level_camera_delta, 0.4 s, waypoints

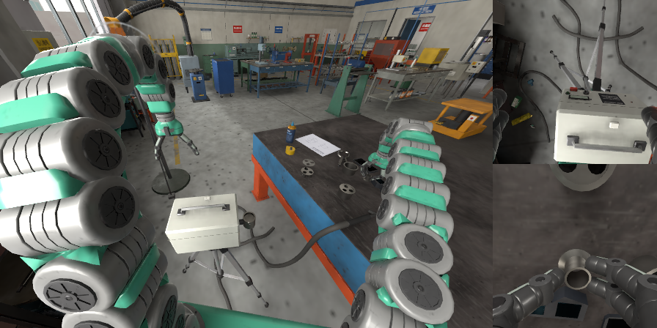R 660 590 656, 7 99 10, -45 -6 89, 19, tips 0 -18 145, 12 18 146, -12 18 146. L -279 375 549, 0 100 0, 99 0 16, 126, tips 0 75 145, 12 -74 147, -12 -74 147. Camera 704, 0 61 79, 100 0 0

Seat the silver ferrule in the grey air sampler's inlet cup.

R381424456494447499486t500512496i500492497m500491497 L500500500500500500500
